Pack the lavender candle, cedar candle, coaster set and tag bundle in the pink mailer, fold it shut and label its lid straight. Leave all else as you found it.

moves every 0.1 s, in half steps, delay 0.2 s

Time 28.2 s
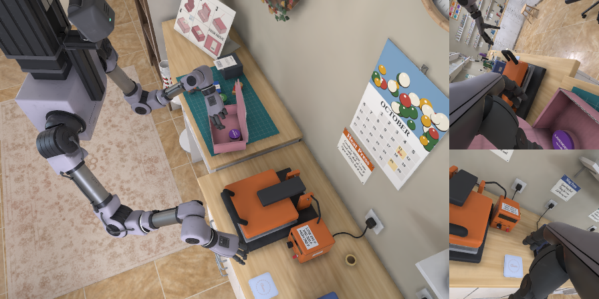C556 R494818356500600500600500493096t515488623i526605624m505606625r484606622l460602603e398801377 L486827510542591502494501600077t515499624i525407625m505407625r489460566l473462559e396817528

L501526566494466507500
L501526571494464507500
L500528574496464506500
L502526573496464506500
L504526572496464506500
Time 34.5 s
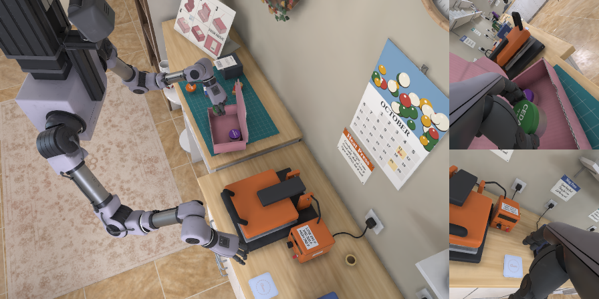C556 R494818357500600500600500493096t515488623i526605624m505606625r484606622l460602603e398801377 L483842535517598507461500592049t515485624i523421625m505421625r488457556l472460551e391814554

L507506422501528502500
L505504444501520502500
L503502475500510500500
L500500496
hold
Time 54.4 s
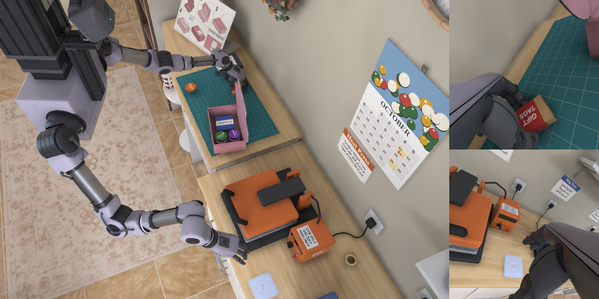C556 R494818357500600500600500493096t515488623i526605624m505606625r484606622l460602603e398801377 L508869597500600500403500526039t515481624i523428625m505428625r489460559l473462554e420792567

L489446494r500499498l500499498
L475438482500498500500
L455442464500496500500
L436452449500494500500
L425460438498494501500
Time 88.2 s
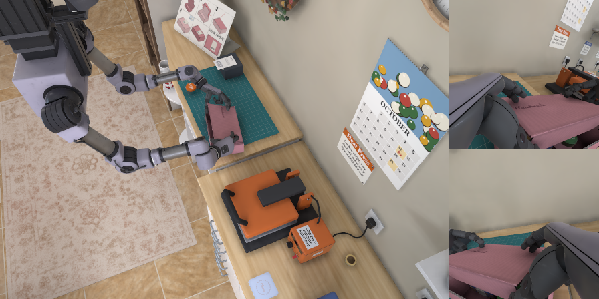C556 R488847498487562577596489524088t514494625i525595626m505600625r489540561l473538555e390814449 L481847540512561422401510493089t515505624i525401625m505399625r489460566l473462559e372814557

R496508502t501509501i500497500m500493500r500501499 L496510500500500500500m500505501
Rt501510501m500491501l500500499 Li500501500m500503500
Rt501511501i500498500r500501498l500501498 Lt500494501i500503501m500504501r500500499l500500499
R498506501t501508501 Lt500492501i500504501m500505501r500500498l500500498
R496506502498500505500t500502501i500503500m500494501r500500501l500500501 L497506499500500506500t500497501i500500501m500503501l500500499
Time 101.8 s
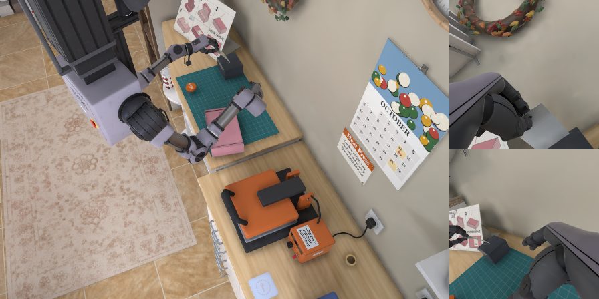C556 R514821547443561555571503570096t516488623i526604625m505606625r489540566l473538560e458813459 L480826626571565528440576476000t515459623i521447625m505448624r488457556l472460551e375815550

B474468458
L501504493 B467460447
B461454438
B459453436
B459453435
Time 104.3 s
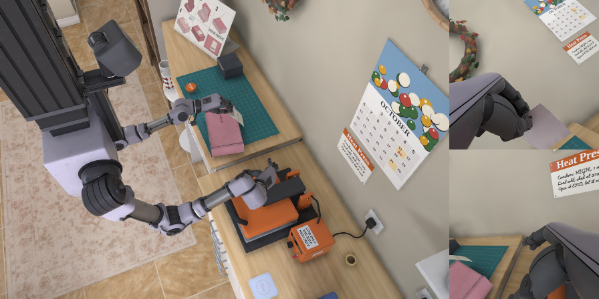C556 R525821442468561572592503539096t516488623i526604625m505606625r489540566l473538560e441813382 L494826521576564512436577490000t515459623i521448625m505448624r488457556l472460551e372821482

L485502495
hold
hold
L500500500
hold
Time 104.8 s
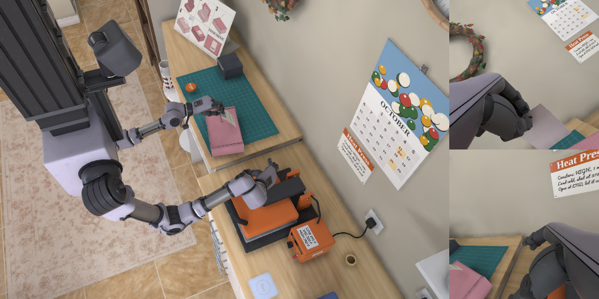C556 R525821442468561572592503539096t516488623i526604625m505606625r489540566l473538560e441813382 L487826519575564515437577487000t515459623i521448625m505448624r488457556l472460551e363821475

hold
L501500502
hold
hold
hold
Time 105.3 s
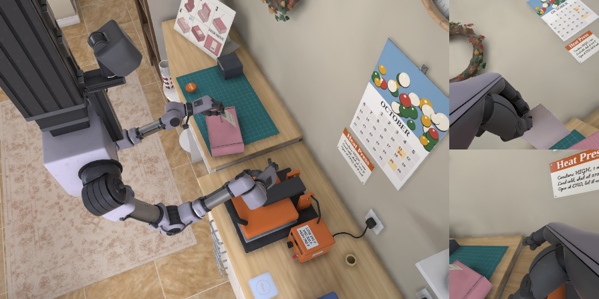C556 R525821442468561572592503539096t516488623i526604625m505606625r489540566l473538560e441813382 L487826519575564514437577487000t515459623i521448625m505448624r488457556l472460551e363821475

L499516498504498500500
L499532498510498502500
L498536496510500502500
L496530500
L491528499
L484526498
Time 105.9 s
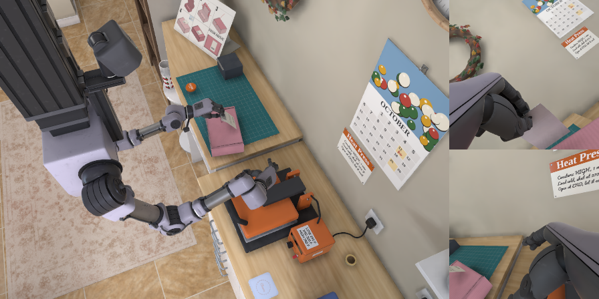C556 R525821442468561572592503539096t516488623i526604625m505606625r489540566l473538560e441813382 L487831519574564518436576491000t515459623i521448625m505448624r488457556l472460551e363821474

L480526498
L477526497
L479526496
L481526497m500505497
L484526498
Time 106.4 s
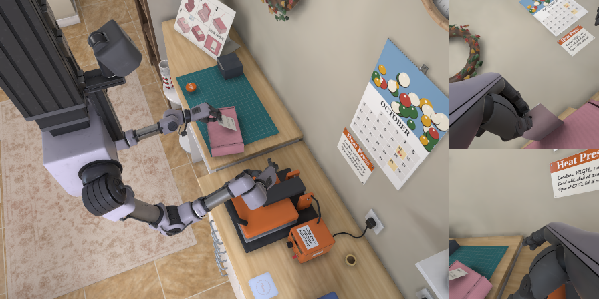C556 R525821442468561572592503539096t516488623i526604625m505606625r489540566l473538560e441813382 L483837519574564518436577491000t515459623i521448625m505448624r488457556l472460551e358820475

L488522498
L493514499
hold
hold
hold
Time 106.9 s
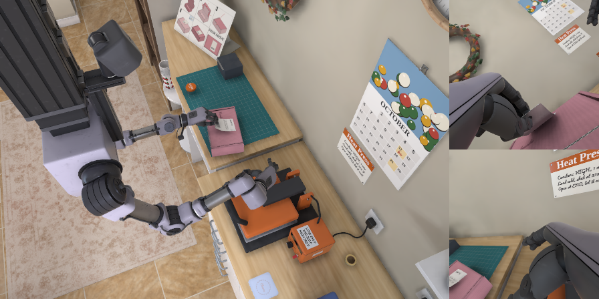C556 R525821442468561572592503539096t516488623i526604625m505606625r489540566l473538560e441813382 L479844518575564519436577491000t515459623i521448625m505448624r488457556l472460551e354820476

L504502500499502509500t500495499i500504499m500502499
L509504501499502518500t500501500i500501500m500501500
L512504502497500523500i500499500m500499500
L512504502495500526500
L510504502494500528500t500501500i500498500m500498500
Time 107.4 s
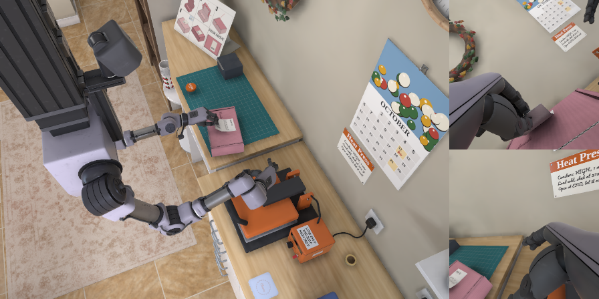C556 R525821442468561572592503539096t516488623i526604625m505606625r489540566l473538560e441813382 L479845518570569517431572492000t515460624i521448625m505448624r488457556l472460551e356820475

L510504502494500528500i500498500m500498500
L507506501495500530500t500506500i501495500m500495500
L507506501495500530500t500512500i501490500m500490500r500502504l500501504
L508506503493500531500t500517500i501487500m500487501r500501505
L510504502493500531500t500520500i501487501m500487501r500501505l500501504
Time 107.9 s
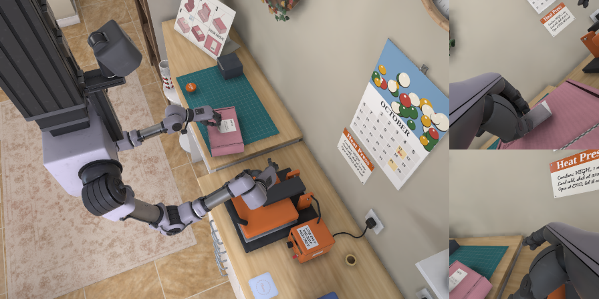C556 R525821442468561572592503539096t516488623i526604625m505606625r489540566l473538560e441813382 L481847518551585513416553489002t515462623i521445625m505445624r488457556l472460551e364821474

L508504503493500531500t500520500i501488501m500488501r500501505l500501504
L507506501493500531500t500516499r500501505l500501504
L507506501493500531500t500511499r500501504l500501504
L507506501493500529500t500505500l500501502
L505504502493498529500t500501500
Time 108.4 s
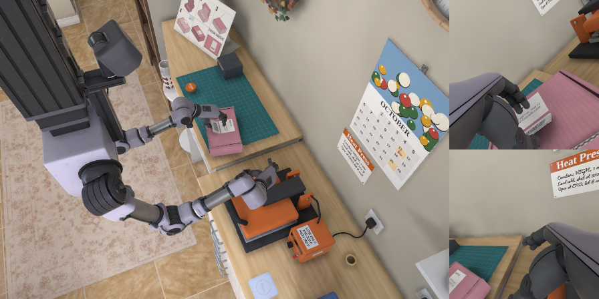C556 R525821442468561572592503539096t516488623i526604625m505606625r489540566l473538560e441813382 L482849519526596507405527486047t515488624i523426626m505426625r489459564l473461557e376821477

L505504502493498529500t500498501
L505508502493500525500t499496501
L505508502495500519500t500494501
L503508501497500514500t500491501
L502508499498500512500t500497500i500502499m500501499
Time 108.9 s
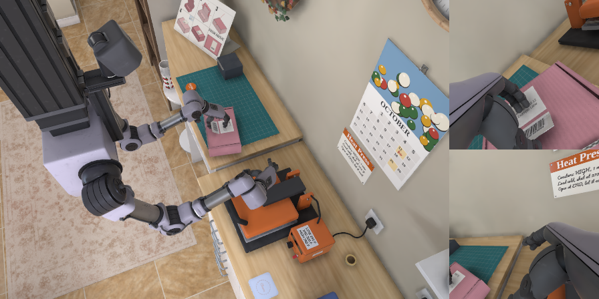C556 R525821442468561572592503539096t516488623i526604625m505606625r489540566l473538560e441813382 L483851519501600500401501484053t515493624i523425626m505425625r489460566l473462559e388820480

Lt500491500i500505499m500504499r500500499l500500499
L499510498t501486499i499507499m500506499r500500497l500500497
Lt501483499i499508499m500506499
Lr500500497l500500498
L502508499t501486499i500505500m500504500r500500497l500500498
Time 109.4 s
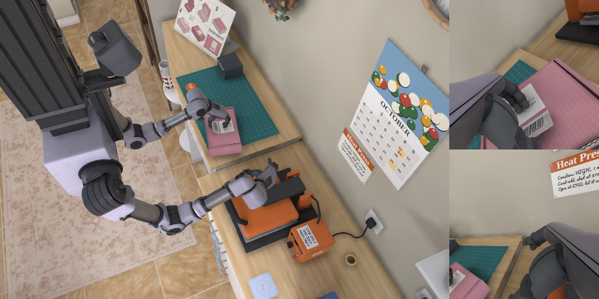C556 R525821442468561572592503539096t516488623i526604625m505606625r489540566l473538560e441813382 L483851519493600499402493484046t515489624i523428625m505429624r489460565l473462558e393819481

Lt500492499i500504500l500500498
Lt500496500r500500497l500500498
L500502500t500501501i500497502m500497501r500500499
L500494500t499515503i502482504m500480504r500500502l500500502
L503488501t500525501i503467502m500470503r500500506l500500505
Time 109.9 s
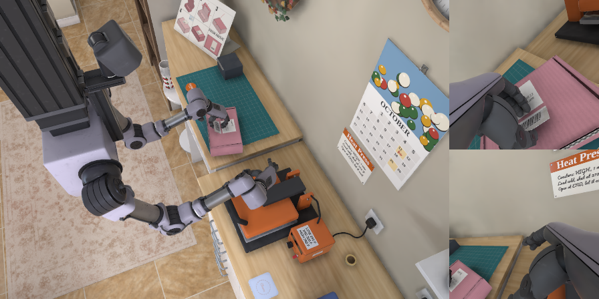C556 R525821442468561572592503539096t516488623i526604625m505606625r489540566l473538560e441813382 L483851519493600499402493484028t515478624i522436624m505434624r489460560l473462554e393819481

L504488500500502500500t500530499i503465499m500467500r500500506
L506494500500504500500t500525496i502475496m500474497l500500503
L510496502500504500500t500512497i501488497m500488497
L510498502500504500500i500496499m500496499
L509498501500504500500
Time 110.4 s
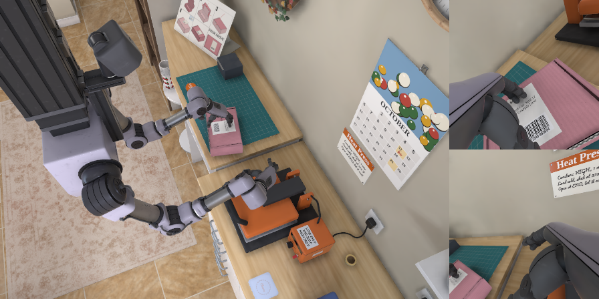C556 R525821442468561572592503539096t516488623i526604625m505606625r489540566l473538560e441813382 L484849519493600499401493486095t515508624i526398626m505397626r489460566l473462559e394818482

L507502501
L504506500m500501500
L503510501
L502510499
L502508499
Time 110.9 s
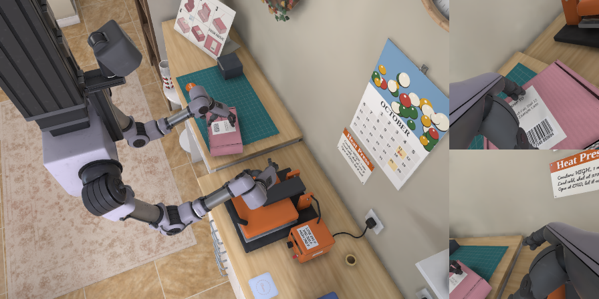C556 R525821442468561572592503539096t516488623i526604625m505606625r489540566l473538560e441813382 L486849520493600499401493488096t515513623i526394624m505393625r489460566l473462559e396818483

hold
Lm500498500
hold
Lm500497501
hold
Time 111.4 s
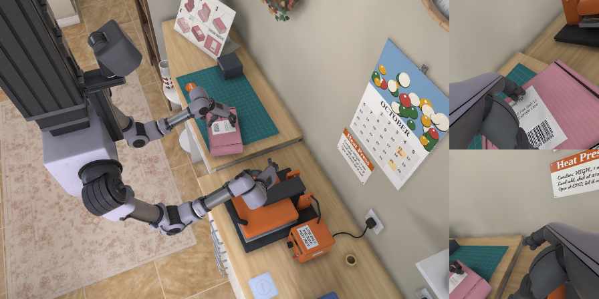C556 R525821442468561572592503539096t516488623i526604625m505606625r489540566l473538560e441813382 L486850520494600499401494488096t515513623i526394624m505395625r489460566l473462559e396818483

hold
Lm500496500
hold
Lm500495500
hold
Lm500494500
Lm500494499
hold
hold
hold
hold
hold
hold
Lm500497500
hold
hold
hold
hold
Lm500498500
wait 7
Lm500499500
hold
hold
Lm500499501
hold
hold
hold
hold
Lm500499500
hold
hold
hold
hold
hold
hold
L490508498
L481508497500500504500
L477508497m500501500
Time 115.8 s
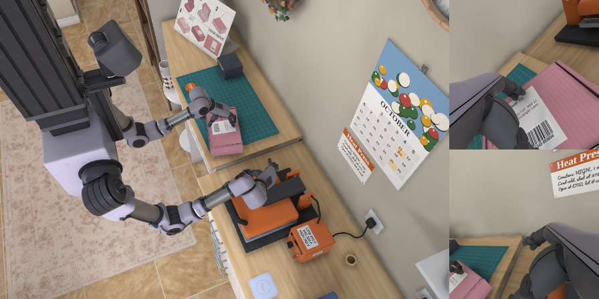C556 R525821442468561572592503539096t516488623i526604625m505606625r489540566l473538560e441813382 L486850520494600499401494488096t515513623i526394624m505393625r489460566l473462559e396818483

L475508497
L475508497498500505500m500506501
L475508497m500507502
L481508497m500508502
Lm500509502
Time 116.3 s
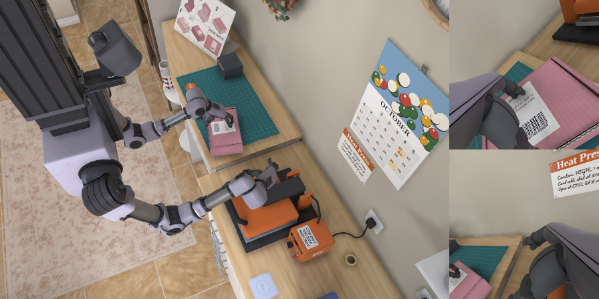C556 R525821442468561572592503539096t516488623i526604625m505606625r489540566l473538560e441813382 L482850519494600499401494488096t515513623i526394624m505388624r489460566l473462559e392819482

Lm500510502
Lm500510502
Lm500510502
hold
Lm500509502
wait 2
Lm500508502
hold
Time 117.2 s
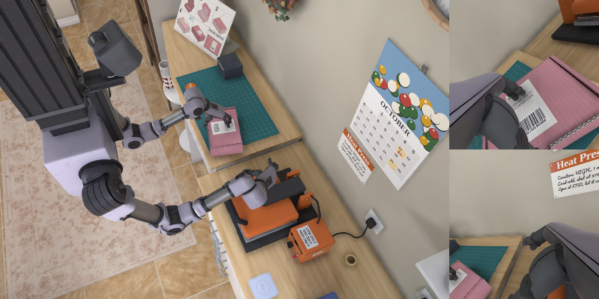C556 R525821442468561572592503539096t516488623i526604625m505606625r489540566l473538560e441813382 L480850519494600499401494488096t515513623i526394624m505394625r489460566l473462559e390819482

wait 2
L490510498
L477510497499500507500
L465510493499500509500
L460510493
L460510493497500508500m500506502
L458510493498500510500
L458510493
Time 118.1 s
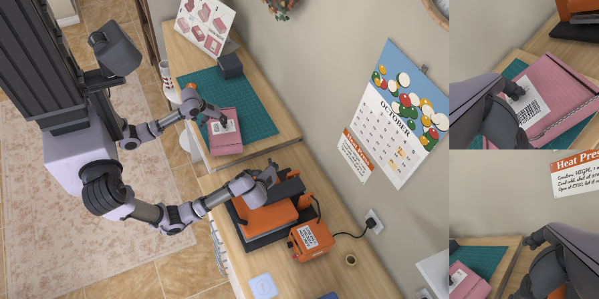C556 R525821442468561572592503539096t516488623i526604625m505606625r489540566l473538560e441813382 L475850518492600500401492488096t515513623i526394624m505395626r489460566l473462559e386820481

L456510492498500510500m500507501
L456508494498500510500
L458508493
L465508493499500507500
L477508497499500507500
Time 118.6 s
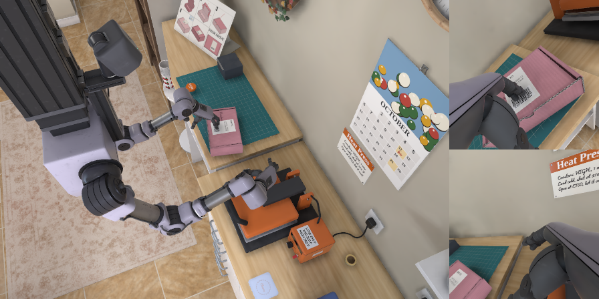C556 R525821442468561572592503539096t516488623i526604625m505606625r489540566l473538560e441813382 L465850517489599499401489488096t515513623i526394624m505395626r489460566l473462559e379821481

Lm500504501
hold
L495508498
Lm500503501
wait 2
Lm500502501
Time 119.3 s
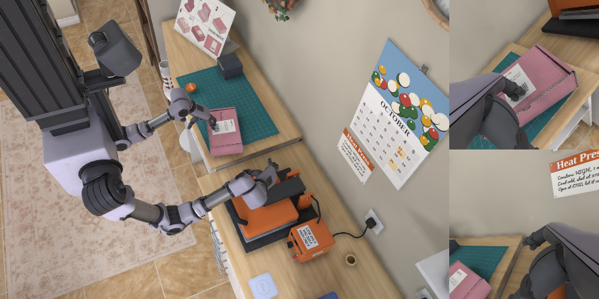C556 R525821442468561572592503539096t516488623i526604625m505606625r489540566l473538560e441813382 L462850517488599499401488488096t515513623i526394624m505395626r489460566l473462559e375821481

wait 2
Lm500502500
L498496501500500500500m500501500
L494480502499500503500
L491456504498500501500m500499500
L487428512500500494500m500498500
L481412517500500489500
L478414520501498487500
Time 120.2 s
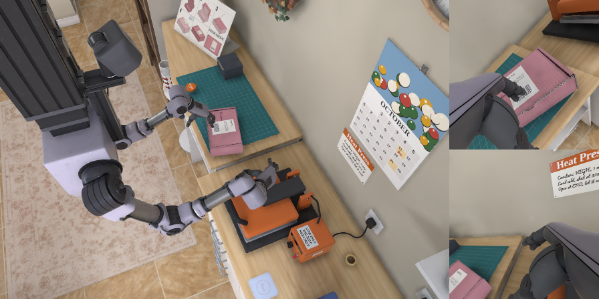C556 R525821442468561572592503539096t516488623i526604625m505606625r489540566l473538560e441813382 L461844517488599499401488489096t515513623i526394624m505395626r489460566l473462559e375821483

L482434518499498487500
L489462509
hold
L502500499
hold
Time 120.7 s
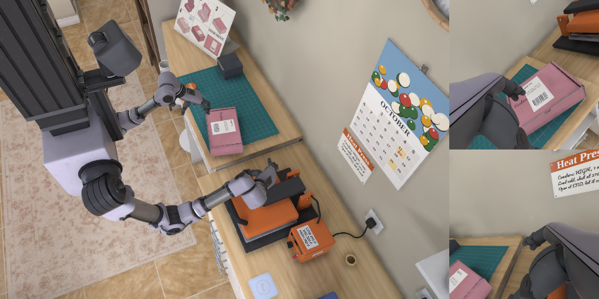C556 R525821442468561572592503539096t516488623i526604625m505606625r489540566l473538560e441813382 L457827521498600499401497488096t515513623i526394624m505394626r489460566l473462559e368819497

hold
hold
hold
hold
hold
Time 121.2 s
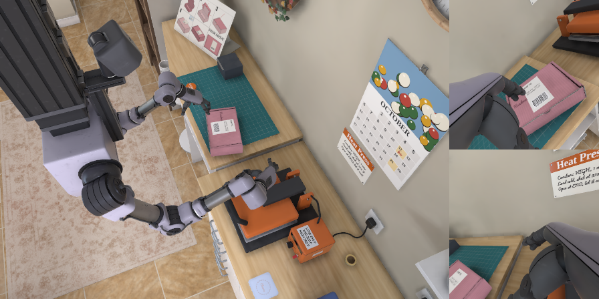C556 R525821442468561572592503539096t516488623i526604625m505606625r489540566l473538560e441813382 L457827521497600499401497488096t515513623i526394624m505394626r489460566l473462559e368819497

hold
hold
hold
hold
hold
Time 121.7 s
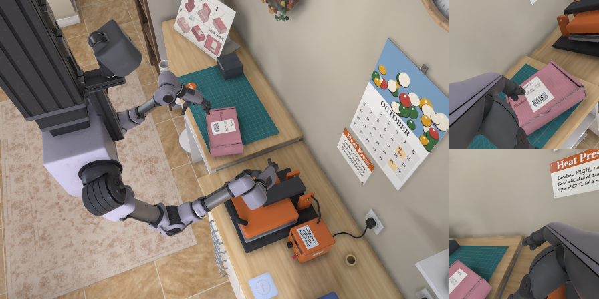C556 R525821442468561572592503539096t516488623i526604625m505606625r489540566l473538560e441813382 L457827521497600499401497488096t515513623i526394624m505394626r489460566l473462559e368819497

hold
hold
hold
hold
hold
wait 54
done
